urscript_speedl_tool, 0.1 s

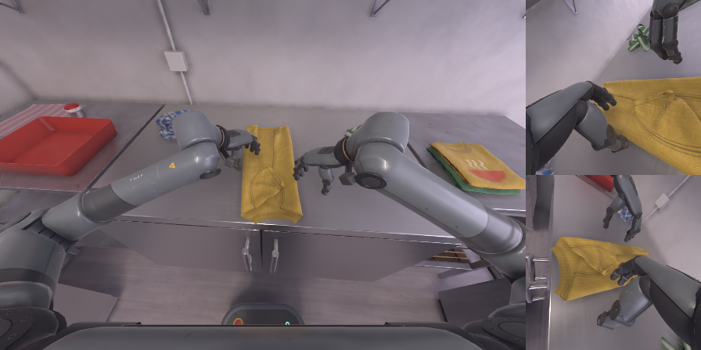R 140 391 317, 6 100 -2, -70 6 71, 71, tips 17 4 124, 28 91 125, 6 91 125, -17 91 121. L -55 388 411, 6 98 17, -59 17 -79, 66, tips 17 -8 124, 27 -90 125, 6 -91 125, -17 -91 121. Base. Head 0 49. Camera 484, 0 75 66, 100 0 0

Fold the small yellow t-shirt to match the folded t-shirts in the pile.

speedl(in_tool([0.010, 0.011, -0.001, -0.06, 0.06, 0.44]), a=5) # right
rq_move(78) # right
set_thumb([0.000, -0.010, 0.000]) # right
set_index([-0.001, 0.014, 0.000]) # right
set_middle([0.000, 0.000, 0.000]) # right
set_ring([0.000, 0.000, 0.000]) # right
speedl(in_tool([0.029, 0.055, -0.006, -0.14, 0.04, -0.40]), a=5) # left
rq_move(80) # left
set_thumb([0.000, -0.051, 0.003]) # left
set_index([-0.002, 0.027, 0.002]) # left
set_middle([0.000, 0.000, 0.000]) # left
set_ring([0.001, 0.011, 0.000]) # left
set_base([0.000, 0.000, 0.00])
set_head([0.00, 0.00])
